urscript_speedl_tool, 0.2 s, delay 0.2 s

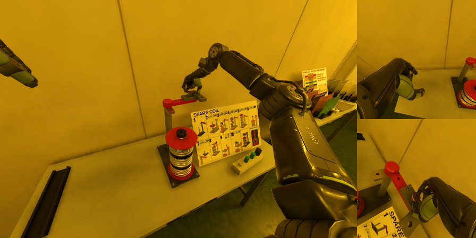R 65 242 590, -2 100 -2, -80 0 60, 9, tips 17 30 106, 18 63 107, 6 45 63, -10 43 56, -22 42 51. L -227 38 182, 19 93 32, 75 8 -66, 29, tips 15 -16 125, 15 -77 125, 6 -43 74, -10 -41 66, -21 -39 60. Base. Head -23 34. Camera 587, 0 56 83, 100 0 0

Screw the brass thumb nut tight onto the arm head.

speedl(in_tool([0.000, -0.011, 0.000, 0.00, -0.01, 1.23]), a=5) # right
rq_move(255) # right
set_thumb([0.000, 0.000, 0.000]) # right
set_index([0.000, 0.000, 0.000]) # right
set_middle([0.000, 0.000, 0.000]) # right
set_ring([0.000, 0.000, 0.000]) # right
set_little([0.000, 0.000, 0.000]) # right
speedl(in_tool([0.000, 0.000, 0.000, 0.00, 0.00, 0.00]), a=5) # left
rq_move(178) # left
set_thumb([0.000, 0.000, 0.000]) # left
set_index([0.000, 0.000, 0.000]) # left
set_middle([0.000, 0.000, 0.000]) # left
set_ring([0.000, 0.000, 0.000]) # left
set_little([0.000, 0.000, 0.000]) # left
set_base([0.000, 0.000, 0.00])
set_head([0.00, 0.00])
